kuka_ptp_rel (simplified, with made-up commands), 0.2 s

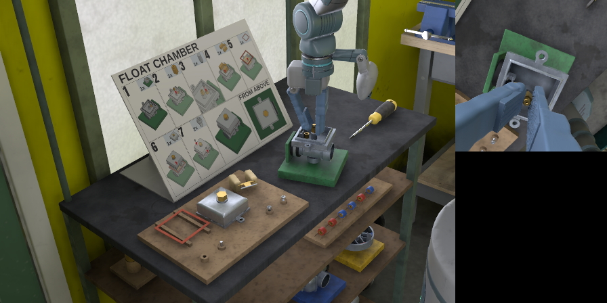R joints 29 38 105 0 38 -133, 503 -261 110, -1 0 -100, -97 -25 1, 8. Torso joints 262. Base. Camera 19 759 745, 50 -69 -52, -83 -55 -7

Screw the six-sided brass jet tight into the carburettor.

PTP_REL {A1 -0.25, A2 -0.14, A3 0.37, A4 -0.19, A5 -0.37, A6 25.19}
GRIP(8.0)
